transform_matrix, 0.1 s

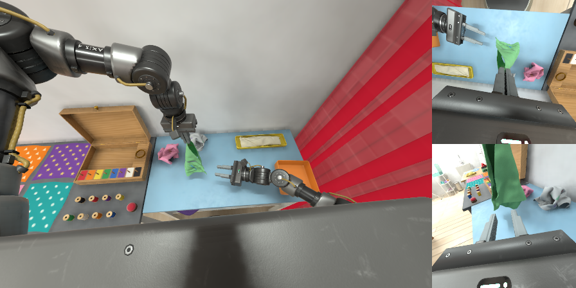R 399 -43 158, 31 92 -25, 95 -32 0, 31. L 455 81 365, -6 -10 -99, 17 98 -11, 2. Base. Head -5 57. Camera 120 -6 838, 54 -5 -84, -9 -100 0
right matrix: 0.080 0.946 0.314 0.399 0.236 -0.324 0.916 -0.043 0.968 0.001 -0.249 0.158; gripper: 0.031
left matrix: -0.984 0.169 -0.058 0.455 0.175 0.979 -0.104 0.081 0.039 -0.112 -0.993 0.365; gripper: 0.002
base: 0.000 0.000 0.000
head: -0.086 0.995

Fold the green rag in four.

right matrix: 0.078 0.949 0.305 0.398 0.237 -0.315 0.919 -0.032 0.968 0.001 -0.249 0.157
left matrix: -0.984 0.170 -0.058 0.454 0.175 0.979 -0.104 0.081 0.039 -0.112 -0.993 0.365; gripper: 0.000
head: -0.083 0.996
